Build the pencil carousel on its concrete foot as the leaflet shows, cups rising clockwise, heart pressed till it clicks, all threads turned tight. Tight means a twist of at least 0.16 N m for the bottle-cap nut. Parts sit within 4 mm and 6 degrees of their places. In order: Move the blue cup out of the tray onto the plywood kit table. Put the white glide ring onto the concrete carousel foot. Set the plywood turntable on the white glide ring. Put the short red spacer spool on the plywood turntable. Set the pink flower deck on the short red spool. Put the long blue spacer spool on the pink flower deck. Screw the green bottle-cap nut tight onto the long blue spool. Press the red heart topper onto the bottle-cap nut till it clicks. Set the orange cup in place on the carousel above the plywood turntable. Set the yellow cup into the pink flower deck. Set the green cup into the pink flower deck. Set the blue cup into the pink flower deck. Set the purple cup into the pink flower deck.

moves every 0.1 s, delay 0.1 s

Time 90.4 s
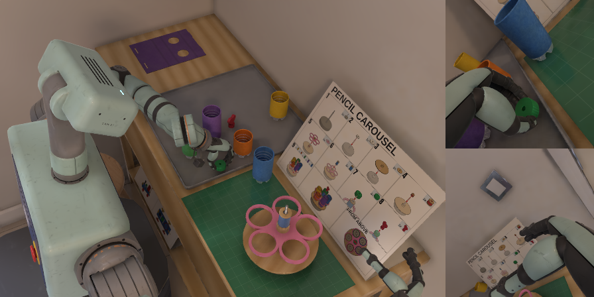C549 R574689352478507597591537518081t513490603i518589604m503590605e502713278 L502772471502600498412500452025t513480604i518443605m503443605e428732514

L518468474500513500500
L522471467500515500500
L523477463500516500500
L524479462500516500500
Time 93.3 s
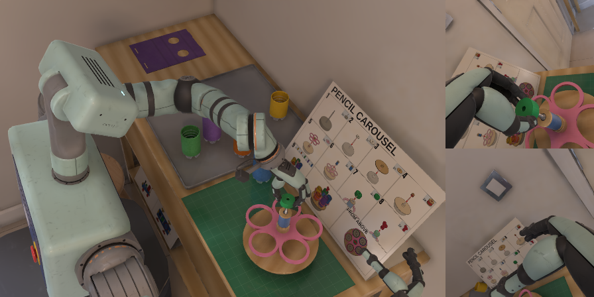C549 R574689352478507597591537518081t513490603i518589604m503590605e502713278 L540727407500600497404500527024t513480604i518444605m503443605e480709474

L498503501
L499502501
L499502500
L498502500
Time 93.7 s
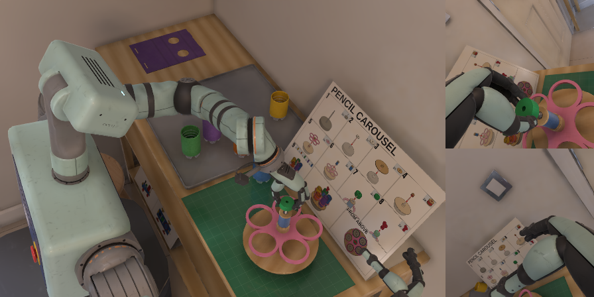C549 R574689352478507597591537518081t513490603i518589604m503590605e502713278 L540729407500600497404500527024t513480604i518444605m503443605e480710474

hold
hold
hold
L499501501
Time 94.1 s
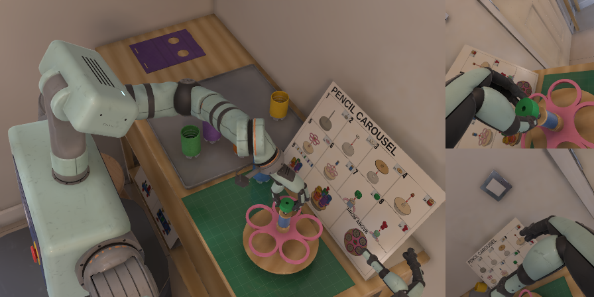C549 R574689352478507597591537518081t513490603i518589604m503590605e502713278 L540730407500600497404500527024t512480604i518444605m503443605e480711474

L499505501
L498506500
L498506500
L498506500
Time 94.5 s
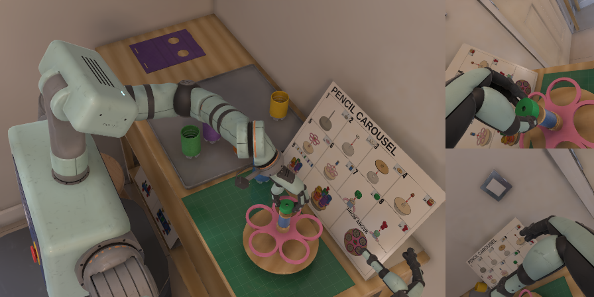C549 R574689352478507597591537518081t513490603i518589604m503590605e502713278 L540733407500600497404500527024t512480604i518444605m503443605e480713474

L498505500
L498503501
L498500501
hold
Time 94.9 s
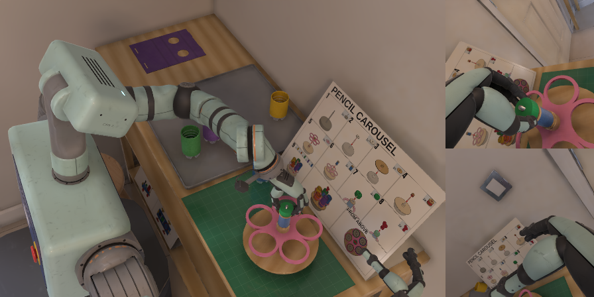C549 R574689352478507597591537518081t513490603i518589604m503590605e502713278 L540735407500600497404500527024t513480604i518443605m503443605e479714474

hold
L499500501502500500500
L500499501503503500500
L499499501502521500500
L499500502501541500500
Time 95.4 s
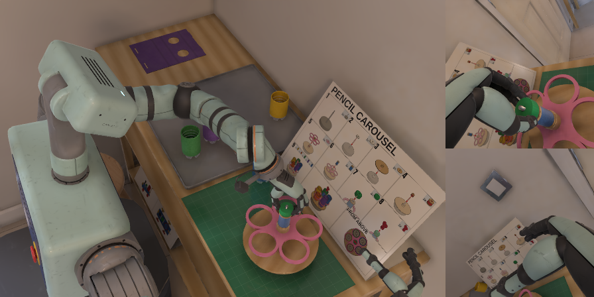C549 R574689352478507597591537518081t513490603i518589604m503590605e502713278 L540735407500600500406500533024t513480604i518444605m503443605e479714475

L499500502500550500500e498512497
L499500502500551500500
L499500501500552500500
L500500501500552500500
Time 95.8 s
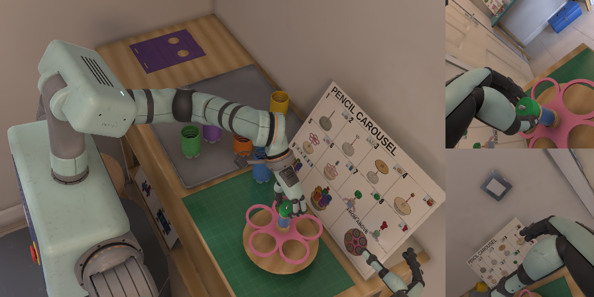C549 R574689352478507597591537518081t513490603i518589604m503590605e502713278 L540735407500600501453499588024t514480604i518443605m503444605e480716471

L500500501500552500500t498484496i499511497m501505498
L500500501499548500500
L499500501499530500500
L499499501500511499500
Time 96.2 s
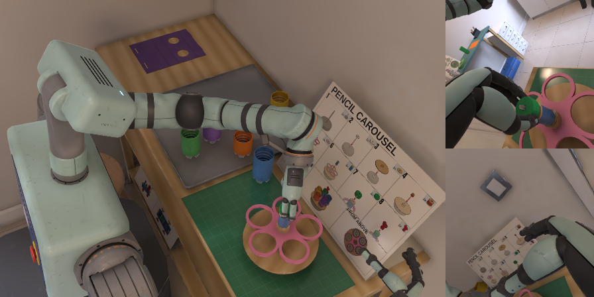C549 R574689352478507597591537518081t513490603i518589604m503590605e502713278 L540735407500600499522501597024t515480604i518443605m503444605e484708458

hold
Lt496485496
Lt497489497i499509498m501504499
L500500501501501500500t499496499i500503499m500502499
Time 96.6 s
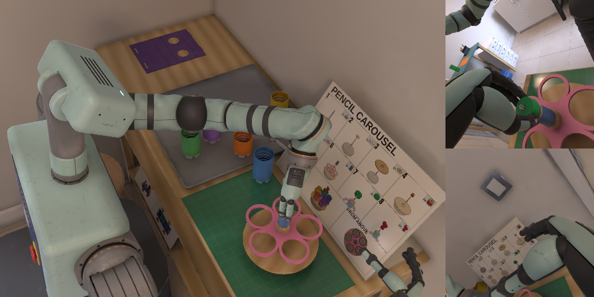C549 R574689353478507597591537518081t513490603i518589604m503590605e502713278 L540735407500600499527500596024t514480604i518443605m503443605e485708458

L500500501501502500500t500501500i500499500m500499500
Lt500501500i500499500
L499499501500497500500t500502500i500499500m500498500
L499499501500480500500t500502500i500498500m500498500
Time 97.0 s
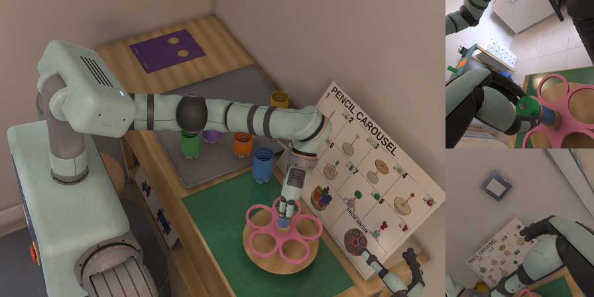C549 R574689352478507597591537518081t513490603i518589604m503590605e502713278 L540735407500600500528500596028t515482604i518440605m504442605e485708457

L498499501500462500500t499505500i500495500m500494500e489523530
L497498501500455500500i500495500
L497497501500453499500t498503500
L498498500499453499500i500499500m500498500e491508522
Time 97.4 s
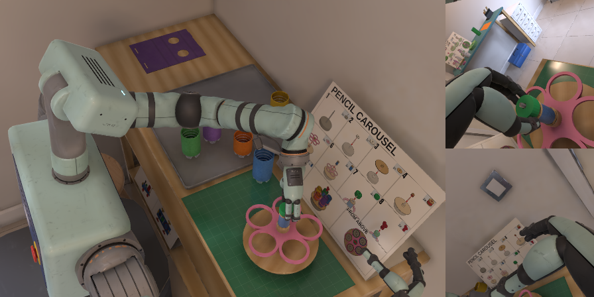C549 R574689353478507597591537518081t513490603i518589604m503590605e502712278 L540735408500600501481499598036t515485604i518436606m503438605e481715468

L499498499499453500500
L499499500499453500500e499495507
L498498500500453500500
L498498500500453500500
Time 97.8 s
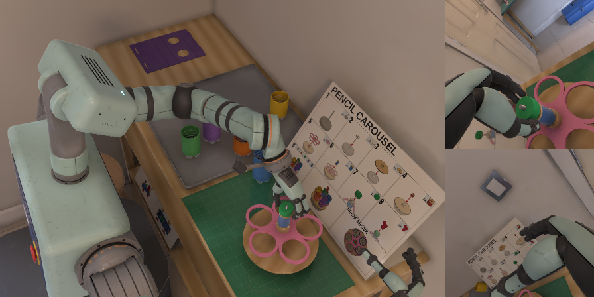C549 R574689352478507597591537518081t513490603i518589604m503590605e502713278 L540735407500600501421499561038t513486604i518435605m503436605e478715476

L499498500499453500500
L499498500499452500500
L499498500500456500500e511481474
L499498500500473499500
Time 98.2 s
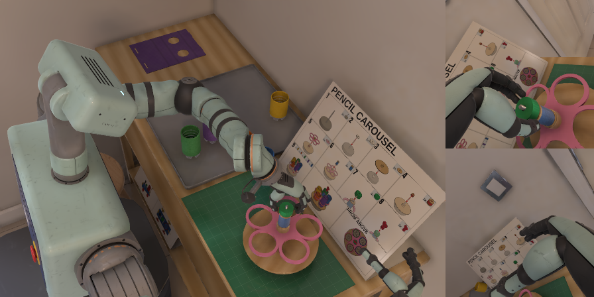C549 R574689352478507597591537518081t513490603i518589604m503590605e502713278 L540735407499600500400499494038t513486604i518435605m503436605e482706471

L498498500500490499500
hold
hold
hold
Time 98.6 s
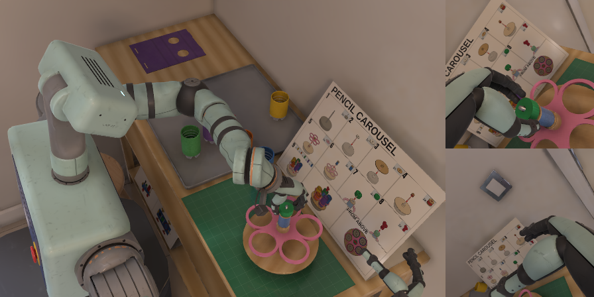C549 R574689352478507597591537518081t513490603i518589604m503590605e502713278 L540735407500600500405500470038t513486604i518435606m503436605e483703466

hold
hold
hold
L498499500
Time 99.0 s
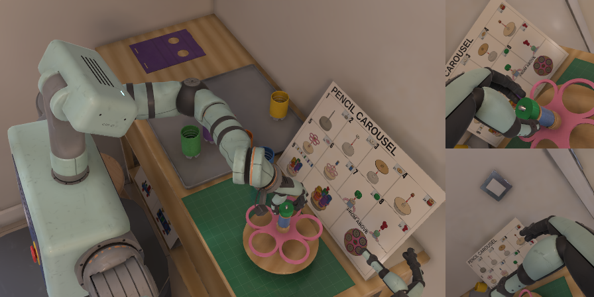C549 R574689352478507597591537518081t513490603i518589604m503590605e502713278 L540735407500600500405500470038t513486604i518435606m503436605e484703466

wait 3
L498498501500499500500t500495500i500505500m500505500
L498498501500498501500
Lt500495500i500506500
Lt500496500i500505500m500505500
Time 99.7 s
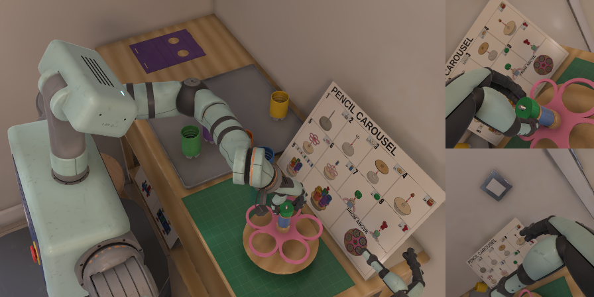C549 R574689352478507597591537518081t513490603i518589604m503590605e502713278 L540735407499600500405500468032t513483604i518439606m503439605e484703466

Lt499496500i500504500
Lt500498500m500501500
Lt500492498i500506498m500501499
L498499501499503499500t501487496i499509497m500503498
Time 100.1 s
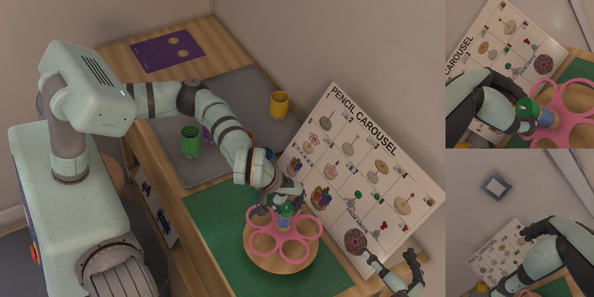C549 R574689352478507597591537518081t513490603i518589604m503590605e502713278 L540735407499600500405499468027t513481605i518442606m503442605e484703466

L498499500499520500500t501486496
L499498501500537500500t501486497i499510498m500505499
L499498501500545500500
L499498501500547500500i500511497
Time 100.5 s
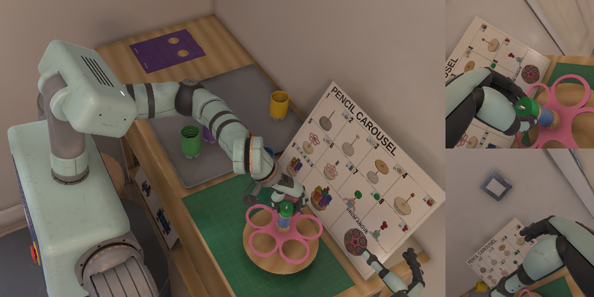C549 R574689352478507597591537518081t513490603i518589604m503590605e502713278 L540735407499600500400499506025t514480604i517442605m503442605e482708471

L499498501500547499500t500483496i500512497m501505499
L499498501500547499500t500481494i500513496m501505498
L499498501500547500500t500480494e500510494
L499498501499547501500t500481494m500505498
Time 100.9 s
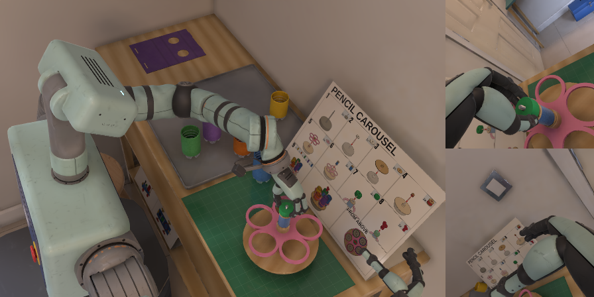C549 R574689352478507597591537518081t513490603i518589604m503590605e502713278 L540735407500600501435499576024t514480604i518443605m504443605e479716475

L499498501499547500500
L499498500500547500500t499482495
L499498500500547500500
L499498500500544500500
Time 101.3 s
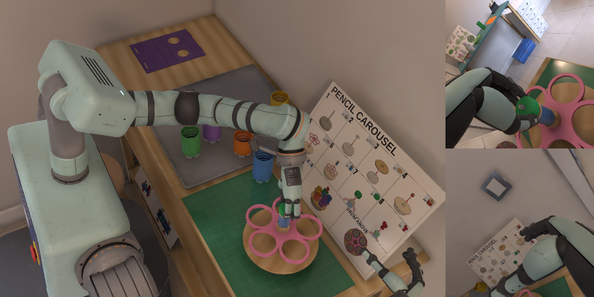C549 R574689353478507597591537518081t513490603i518589604m503590605e502713278 L540735407500600501492499600024t515479604i519443605m503443605e481714468

L499498500500527500500t498484496i499512497
L499498500500510500500m500504499
Lt498485496i499511497
hold
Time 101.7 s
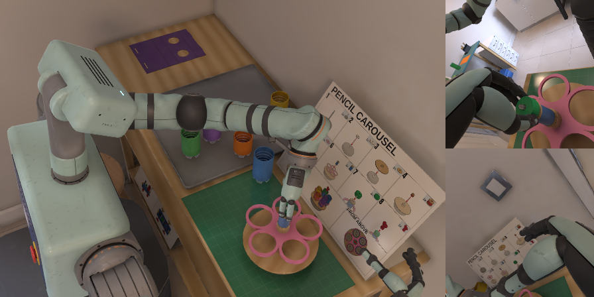C549 R574689352478507597591537518081t513490603i518589604m503590605e502713278 L540735407500600500525500597024t514480604i519443606m503443605e484708458

Lt498489497i499508498m500503499
L499498500501501500500t499496499i500503499m500501499
Lt500501500i500499500m500499500
L499498500500501500500t500501500i500499500
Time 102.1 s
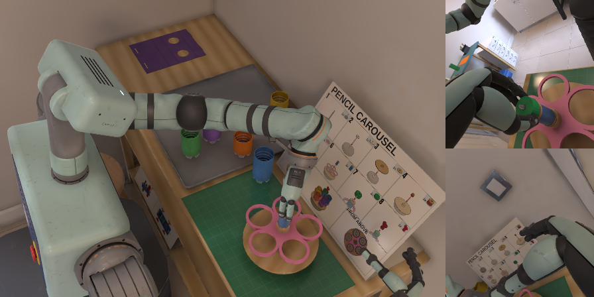C549 R574689352478507597591537518081t513490603i518589604m503590605e502713278 L540735407500600500526500597026t515481604i519442606m503443605e485708458

L498498500500497500500t500502500i500498500m500498500
L498498500501480500500t499502500i500498500m500497500
L498499501501462500500t499505500i500494500m500494500
L498498502500455500500t498505500i499495500e488520531
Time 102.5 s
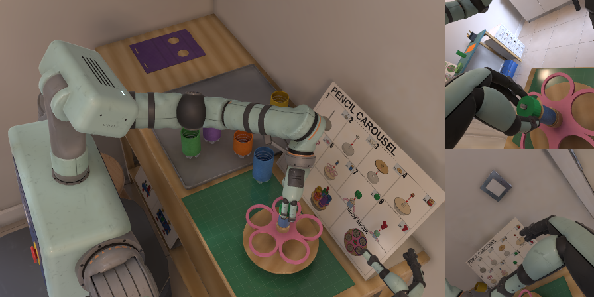C549 R574689352478506597591537518081t513490603i518589604m503590605e502713278 L540735407500600501505499600031t515483605i519439606m503440605e484710461

L498498501499453500500t498503500
L498499500499453500500
L498499500499454500500
L498498500499453500500e498494507
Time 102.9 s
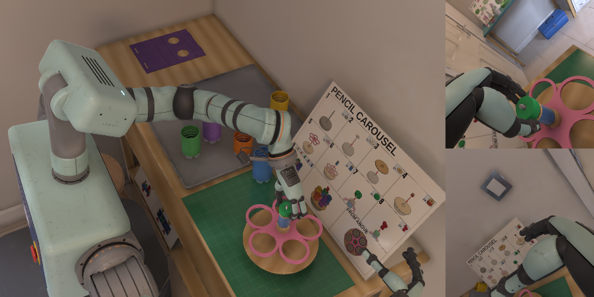C549 R574689352478507597591537518081t513490603i518589604m503590605e502713278 L540735407500600501432499573039t513487605i518435606m503436605e479714476

L498498500500453500500t500499500
L499498500500453500500
L499498500500453500500
L499498500499452500500
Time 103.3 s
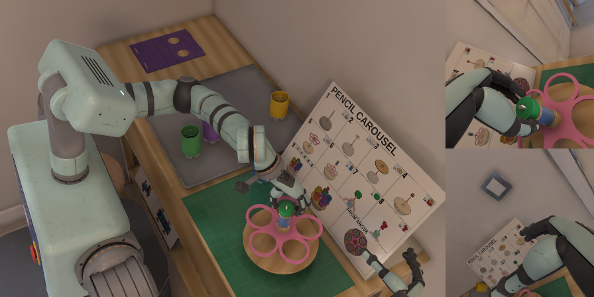C549 R574689352478507597591537518081t513490603i518589604m503590605e502713278 L540735407499600501401499511038t513486605i518435606m503436605e481707473

L499498500500455499500
L498498500500473499500e507489481
hold
L499498501500498500500
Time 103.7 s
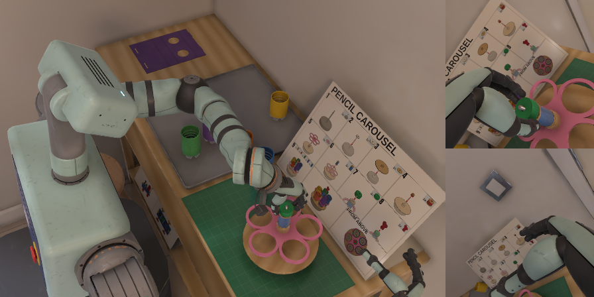C549 R574689352478506597591537518081t513490603i518589604m503590605e502713278 L540735407500600500405500469038t513486605i518435606m503436605e484701467

hold
hold
L497499500t500497500i500504500m500502501
L497499500499498500500t500495500i500506500m500504501
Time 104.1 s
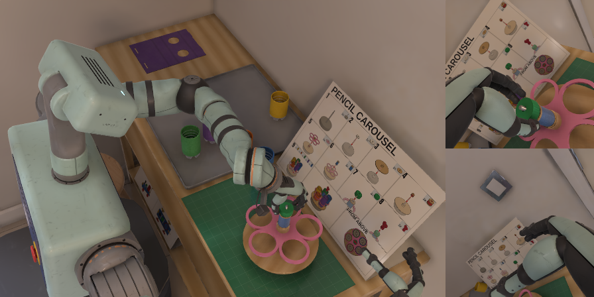C549 R574689353478507597591537518081t513490603i518589604m503590605e502713278 L540735407500600500405500468038t513486605i518435606m503436605e484701466

Lt500495500i500506500m500505500
Lt500495500i500506500m500506500
Lt500495500
Lt500497499i500504499m500501499
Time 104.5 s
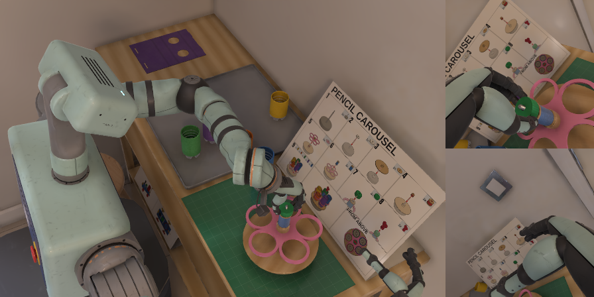C549 R574689352478507597591537518081t513490603i518589604m503590605e502713278 L540735407500600499406500466027t513481605i518441606m503442606e484701466

Lt500491498i499507498m501502499
L498498501500503500500t501484496i499511497m501504498
L498498501500520500500t501483495i499512496m500505498
L498498501500538500500t501483495m500505498
L498499501500545500500t501480494i500515496m500507498
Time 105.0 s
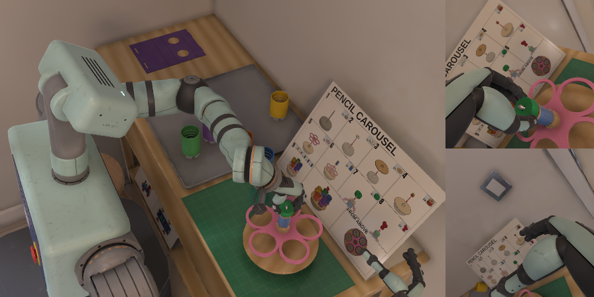C549 R574689352478506597591537518081t513490603i518589604m503590605e502713278 L540735407499600500402499479025t513479604i518442605m503442605e483703469

L499498501500547500500
L499498501500547500500
L499499501499547500500
L499499501499547500500t501482495i498513496
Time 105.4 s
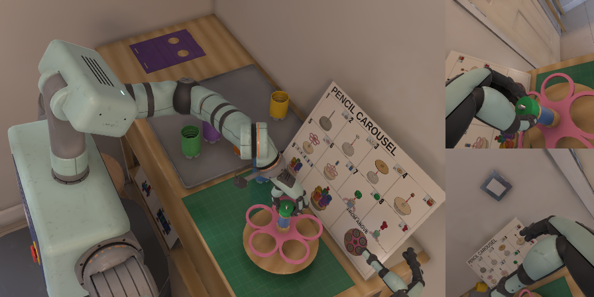C549 R574689352478507597591537518081t513490603i518589604m503590605e502713278 L540735407499600501416499554024t514479604i519443606m503443605e478713476

L499498501500547499500t500484495i498512496m501505498e504507486
L499499500500547500500t500485496i499511497m501505499
L499499500500548500500t499486496i499511497m500504499
L499499500500548500500m500504499
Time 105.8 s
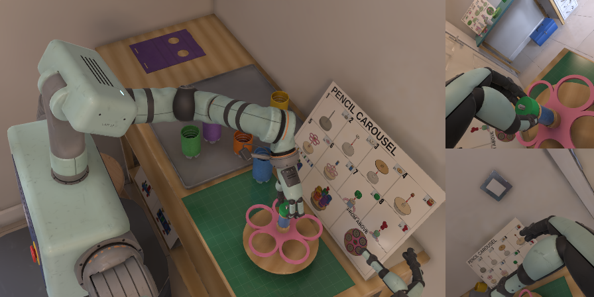C549 R574689352478507597591537518081t513490603i518589604m503590605e502713278 L540735407500600501464499593024t514479604i518443605m503443605e480715472

L499499500500544500500
L499499500500527500500
L498499500500509500500
L498498500500502500500t498483496i499512497
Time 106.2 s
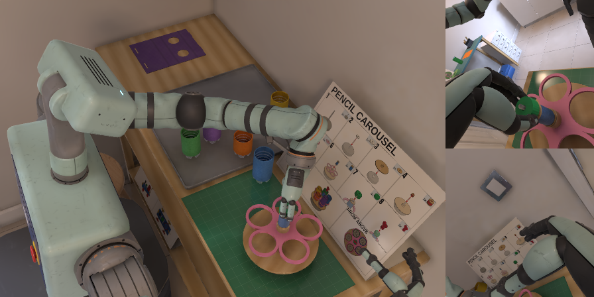C549 R574689352478507597591537518081t513490603i518589604m503590605e502713278 L540735407500600500523500597024t515480604i518443606m503443605e484708459

Lt498483495m501505498
hold
L499499500t499487497i500510498m500504499
L499499500501501500500t500496499i500503499m500501499
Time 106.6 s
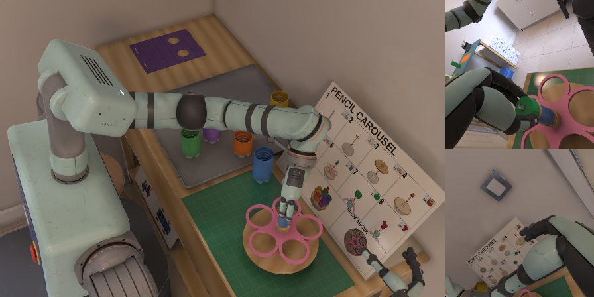C549 R574689353478507597591537518081t513490603i518589604m503590605e502713278 L540735407500600500523500597024t514480604i518442606m504443605e484708459

L499499500501502500500t500501500i500499500m500499500
Lt500501500
L498499500500497500500t499502500i500498500m500498500
L498498501500480500500t499502500i500498500m500497500
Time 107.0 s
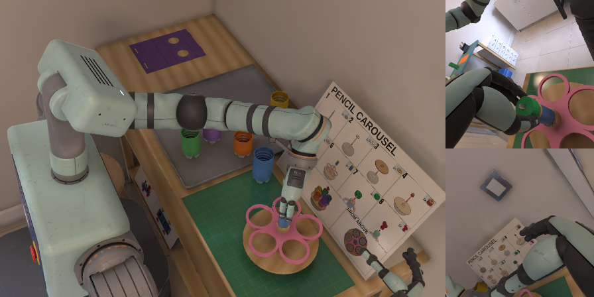C549 R574689352478507597591537518081t513490603i518589604m503590605e502713278 L540735407500600501525499597027t515481605i518441606m503442605e485707458

L498498501500462500500t499505500i500493500m500494500
L498498501499455500500t499505500i500495500m500494500
L497499501499454500500t499503500e489513526
L498499500500453500500
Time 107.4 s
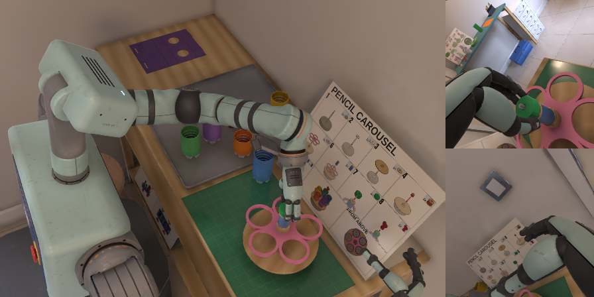C549 R574689353478507597591537518081t513490603i518589604m503590605e502713278 L540735407500600501478499597036t514485605i518436606m503437605e481713470

L499498499500453500500
L499498500499453500500e499492507
L498498500499453499500
L498498501500453500500t499500500
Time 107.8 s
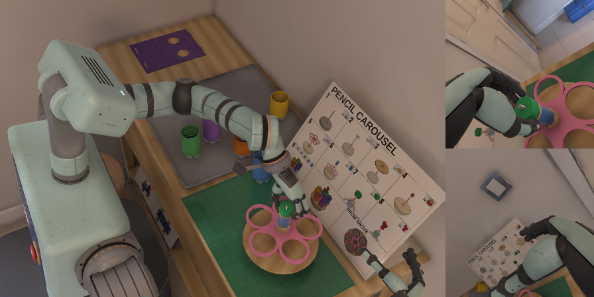C549 R574689352478507597591537518081t513490603i518589604m503590605e502713278 L540735407499600501419499559039t514486605i518435606m503435605e479712477

L499498501500452500500
L499498500500452500500
L499498499499456499500
L499498500500473499500
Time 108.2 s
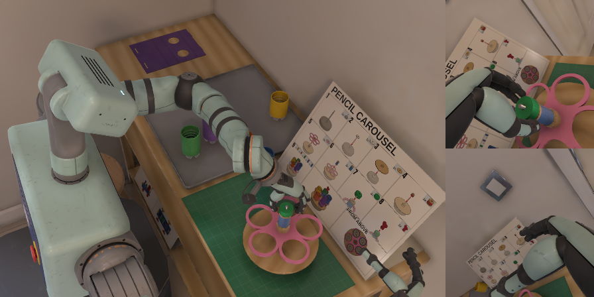C549 R574689352478507597591537518081t513490603i518589604m503590605e502713278 L540735407499600500402499482039t513487605i518435606m503435605e483700468

L498498501500490500500
hold
hold
hold
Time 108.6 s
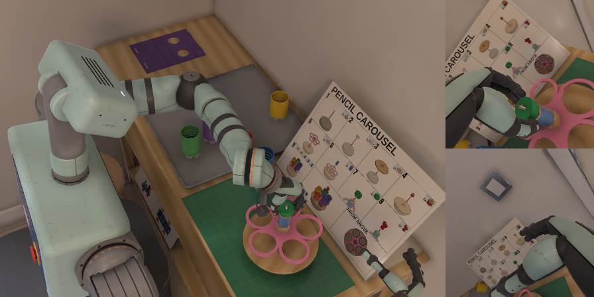C549 R574689353478507597591537518081t513490603i518589604m503590605e502713278 L540735407500600499406500466039t513487605i518435606m503435605e484698467

hold
L499499499501499500500t500495500i500506499m500505500
hold
L499498500500499500500t500495500i500506500
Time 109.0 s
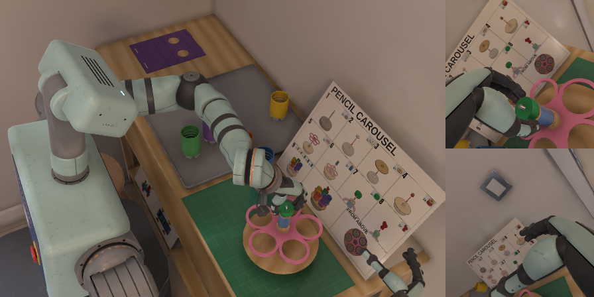C549 R574689352478507597591537518081t513490603i518589604m503590605e502713278 L540735407500600500406500466038t513486605i518436606m503436605e484698466

Lt500495500i500504500m500505500
Lt500496500i500504500m500504500
Lt500497499i500502499m500501500
Lt501489497i499506498m500501499
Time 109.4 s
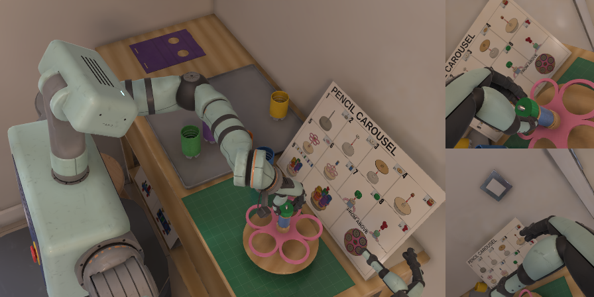C549 R574689352478507597591537518081t513490603i518589604m503590605e502713278 L540735407500600500406500465027t513481605i518442605m503442605e484698466

L498499501500503500500t501482495i499510497m500504498
L498499501500520500500t502480494i499511497m500505498
L498498501500538500500t501487497i500509498m500504499
L499498501500545500500t500486497
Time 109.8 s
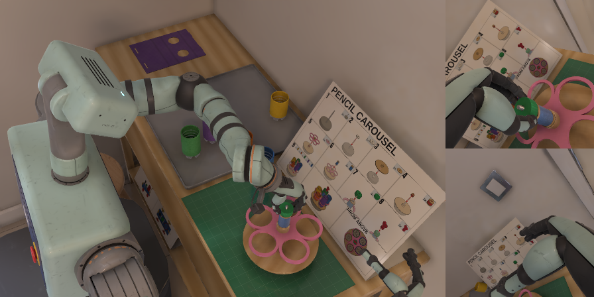C549 R574689352478506597591537518081t513490603i518589604m503590605e502713278 L540735407499600501401499485024t513479604i517443605m503442604e483700468

L499498501500547499500t500485496i500511497m501505499
L499498501499547499500t500482495i499512497e491524512
L499498501499547500500t500481494m501506498
L499498501500547500500
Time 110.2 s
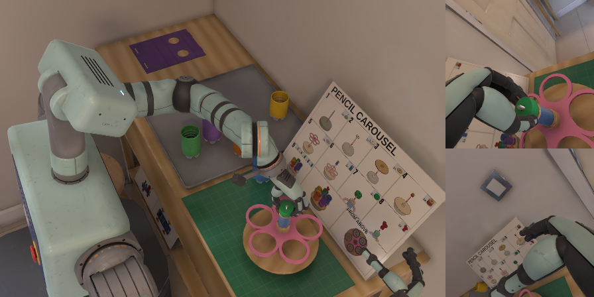C549 R574689352478507597591537518081t513490603i518589604m503590605e502713278 L540735407500600501415499553024t514480604i518443605m504442605e479711477

L500498501500547500500
L500498501499547500500e508503479
L500498500499547500500
L500498500500547500500
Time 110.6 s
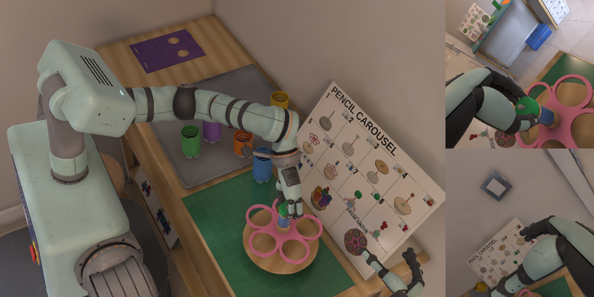C549 R574689352478507597591537518081t513490603i518589604m503590605e502713278 L540735407500600500479500598024t515479604i518443605m504443605e481713470

L500498500500544500500
L499498499500528500500t497482494i500513496
L499498499500510500500
L499498500
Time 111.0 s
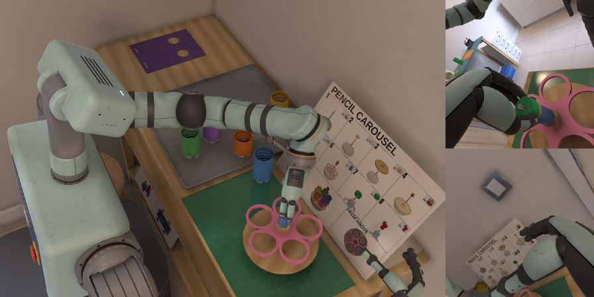C549 R574689352478507597591537518081t513490603i518589604m503590605e502713278 L540735407500600500522500598024t515480604i519443605m504443604e484708460

hold
Lt497486496i499509497m500503499
L499498500500501500500t499495499i499503499m500501499
L499498500500502500500t501500500i500499500m500499500
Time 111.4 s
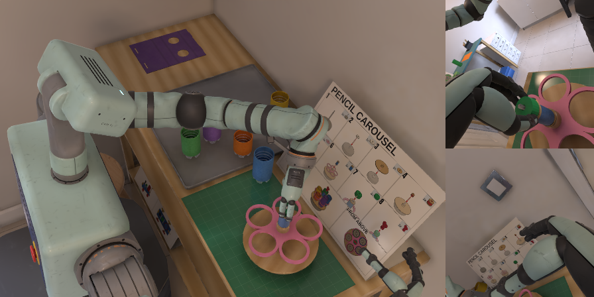C549 R574689352478507597591537518081t513490603i518589604m503590605e502713278 L540735407500600499522501597025t515480604i519443605m504443605e484708460

Lt500501500i500499500m500499500
L499498499501497500500t500502500i500498500m500498500
L499498500501481500500t499502500i500498500m500497500
L498498501500463500500t499504500i500495500m500495500
